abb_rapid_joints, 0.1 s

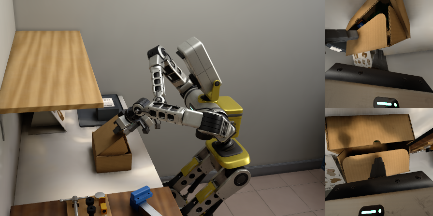R joints 139 2 -120 114 65 -55 113, 461 62 933, 80 19 -57, -24 97 0, 0. L joints 135 43 -123 98 127 -47 -9, 519 119 978, 40 -51 -76, 78 62 0, 0. Torso joints 238. Base. Camera 784 1537 1779, -28 -86 -43, -96 28 7
T_ROB_R: MoveAbsJ [139.4,1.8,-120.4,114.3,64.9,-55.2,113.2], vmax, fine, tool0;
T_ROB_R: g_MoveTo 0.0;
T_ROB_L: MoveAbsJ [134.8,43.4,-123.2,98.4,126.8,-46.8,-9.5], vmax, fine, tool0;
T_ROB_L: g_MoveTo 0.0;
Set_torso [237.8];
Set_base [0.0,0.0,0.0];

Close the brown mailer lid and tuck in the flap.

T_ROB_R: MoveAbsJ [137.6,1.1,-121.6,113.8,62.7,-55.2,114.7], vmax, fine, tool0;
T_ROB_L: MoveAbsJ [135.0,44.4,-124.1,101.1,125.3,-45.2,-8.1], vmax, fine, tool0;
